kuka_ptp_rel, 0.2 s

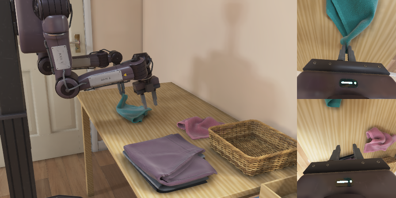R joints 3 -8 11 104 -67 -96 -35, 466 -187 143, 21 0 -98, 98 0 21, 40. L joints -4 0 -1 99 1 -86 -91, 469 221 81, 17 0 -99, -99 0 -17, 7. Torso joints 853. Base. Camera -70 -1390 623, 38 87 -33, 92 -40 1

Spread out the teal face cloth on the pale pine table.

L: PTP_REL {A1 0.22, A2 0.04, A3 -0.18, A4 -0.22, A5 0.06, A6 0.01, A7 0.13}
L: GRIP(5.2)
